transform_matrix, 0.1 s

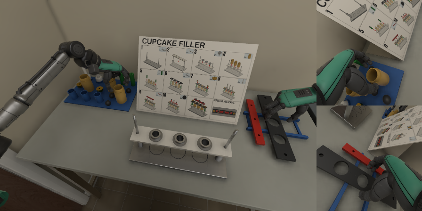R 549 -357 850, -1 0 -100, 2 100 0, 64, tips 15 7 125, 24 86 126, 6 86 125, -10 40 66, -22 39 59. L 577 282 893, 1 0 -100, -75 66 -1, 52, tips 15 -13 125, 24 -80 126, 7 -80 125, -10 -40 66, -22 -39 59. Base. Head 11 43. Camera 124 15 1320, 65 14 -75, 19 -98 -2
right matrix: -1.000 0.021 -0.008 0.549 0.021 1.000 0.002 -0.357 0.008 0.002 -1.000 0.850; gripper: 0.064; thumb: 0.015 0.007 0.125; index: 0.024 0.086 0.126; middle: 0.006 0.086 0.125; ring: -0.010 0.040 0.066; little: -0.022 0.039 0.059
left matrix: -0.658 -0.753 0.009 0.577 -0.753 0.658 -0.001 0.282 -0.006 -0.008 -1.000 0.893; gripper: 0.052; thumb: 0.015 -0.013 0.125; index: 0.024 -0.080 0.126; middle: 0.007 -0.080 0.125; ring: -0.010 -0.040 0.066; little: -0.022 -0.039 0.059
base: 0.000 0.000 0.000
head: 0.187 0.746

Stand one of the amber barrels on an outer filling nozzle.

right matrix: -1.000 0.021 -0.008 0.549 0.021 1.000 0.002 -0.357 0.008 0.001 -1.000 0.850; thumb: 0.016 0.007 0.125; middle: 0.006 0.086 0.126
left matrix: -0.658 -0.753 0.010 0.576 -0.753 0.658 0.000 0.282 -0.006 -0.007 -1.000 0.890; gripper: 0.053; index: 0.024 -0.081 0.126; middle: 0.007 -0.082 0.125; ring: -0.010 -0.040 0.065; little: -0.021 -0.039 0.059
